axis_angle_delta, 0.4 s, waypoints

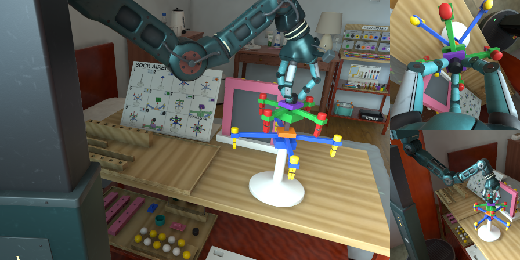R 256 -544 1093, 0 -1 -100, 0 100 -1, 31, tips 0 -24 151, 21 12 151, -20 12 152. Base. Camera -530 -294 1340, 91 1 -42, 3 -100 3

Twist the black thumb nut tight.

position: 0.0 0.0 -0.1; rotation: 0.55 -0.05 0.83 0.3; gripper: 3.3; thumb: 0.0 0.0 0.1; index: 0.1 0.0 0.0; middle: -0.2 0.1 0.0
base: 0.0 0.0 0.0
